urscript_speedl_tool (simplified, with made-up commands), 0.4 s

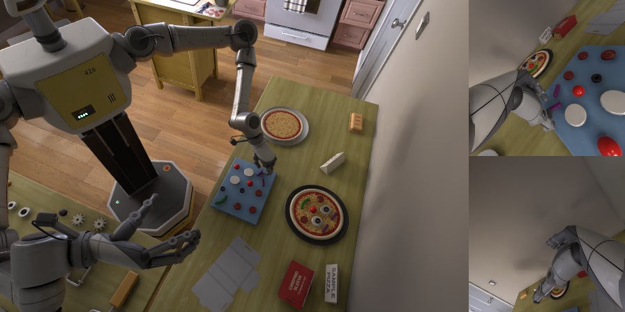R -121 486 172, 66 17 73, 74 -2 -67, 104, tips 9 -10 133, 25 112 135, 7 113 135, -11 113 131. L 122 942 540, 1 100 -2, -69 2 73, 8, tips 17 -33 122, 18 -68 124, 7 -47 80, -11 -44 71. Camera 1831, 0 84 54, 100 0 0

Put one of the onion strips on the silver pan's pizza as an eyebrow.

right: speedl(in_tool([0.000, 0.000, 0.000, 0.00, 0.00, 0.00]), a=5)
right: rq_move(0)
right: set_thumb([0.000, 0.000, 0.000])
right: set_index([0.000, 0.000, 0.000])
right: set_middle([0.000, 0.000, 0.000])
right: set_ring([0.000, 0.000, 0.000])
left: speedl(in_tool([0.000, 0.001, 0.044, 0.00, 0.00, 0.00]), a=5)
left: rq_move(234)
left: set_thumb([0.000, 0.000, 0.000])
left: set_index([0.000, 0.000, 0.000])
left: set_middle([0.000, 0.000, 0.000])
left: set_ring([0.000, 0.000, 0.000])
